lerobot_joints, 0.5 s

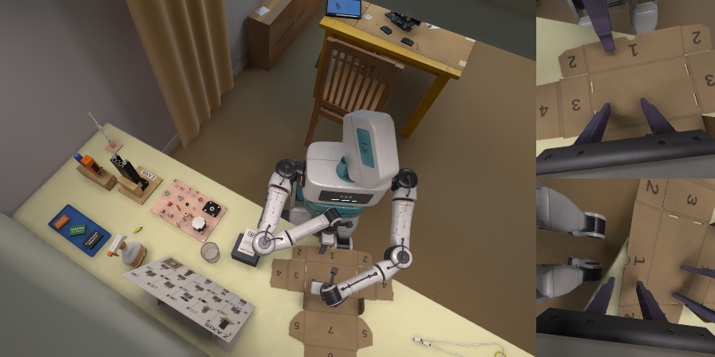R joints 83 16 -96 137 -110 95 32, 261 -45 758, 19 -1 -98, 98 -3 19, 50. L joints 78 -2 -85 60 94 -98 59, 425 -38 738, -33 2 -94, 7 100 0, 70. Torso joints 233. Base. Camera 699 -278 2233, -46 -3 -89, -8 100 1
{"right_j1.pos": 83.2, "right_j2.pos": 16.4, "right_j3.pos": -96.3, "right_j4.pos": 137.0, "right_j5.pos": -109.6, "right_j6.pos": 95.2, "right_j7.pos": 32.1, "right_grip.pos": 39, "left_j1.pos": 78.0, "left_j2.pos": -1.8, "left_j3.pos": -85.5, "left_j4.pos": 60.4, "left_j5.pos": 93.8, "left_j6.pos": -98.5, "left_j7.pos": 59.2, "left_grip.pos": 54, "t1.pos": 232.6, "forward.pos": 0.0, "left.pos": 0.0, "turn_left.pos": 0.0}

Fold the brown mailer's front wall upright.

{"right_j1.pos": 87.0, "right_j2.pos": 20.3, "right_j3.pos": -94.8, "right_j4.pos": 130.9, "right_j5.pos": -107.1, "right_j6.pos": 92.4, "right_j7.pos": 22.1, "right_grip.pos": 13, "left_j1.pos": 77.0, "left_j2.pos": -2.0, "left_j3.pos": -86.0, "left_j4.pos": 59.8, "left_j5.pos": 93.5, "left_j6.pos": -97.8, "left_j7.pos": 58.6, "left_grip.pos": 55, "t1.pos": 232.1, "forward.pos": -0.2, "left.pos": 0.0, "turn_left.pos": 0.0}
